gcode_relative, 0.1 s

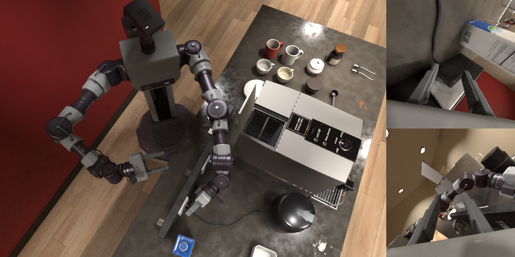R 587 -57 283, 8 99 14, 81 1 -58, 50. L 779 -18 65, 31 -75 -59, 44 -43 79, 52. Camera 905 -29 1268, -39 11 -91, 29 96 -1

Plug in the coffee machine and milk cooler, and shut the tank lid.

T2 G91 G1 X-0.9 Y-0.4 Z0.0 A0.0 B0.0 C0.0 S29.5
